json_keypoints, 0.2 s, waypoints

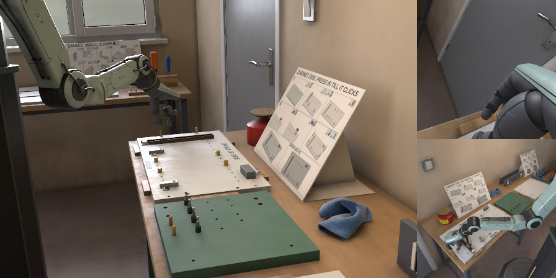R -12 642 41, 0 7 -100, 6 100 7, 12, tips 19 32 149, 21 75 150, 8 52 89, -13 49 79. Base. Camera 1021 -616 457, -54 79 -28, 83 55 -4
{"arm": {"points": [-12.1, 633.7, 161.2, -13.1, 625.7, 40.3, -11.1, 657.8, 42.5], "thumb": [18.8, 32.4, 149.3], "index": [20.8, 75.3, 149.9], "middle": [8.2, 52.3, 89.3], "ring": [-13.3, 48.7, 79.3]}, "base": [0.0, 0.0, 0.000]}

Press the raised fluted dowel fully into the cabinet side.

{"arm": {"points": [-9.3, 629.3, 185.9, -10.0, 622.5, 65.1, -8.1, 653.6, 67.4], "thumb": [18.8, 34.4, 149.3], "index": [20.7, 75.8, 149.9], "middle": [8.2, 52.5, 89.1], "ring": [-13.3, 48.7, 78.9]}, "base": [0.0, -0.1, 0.000]}
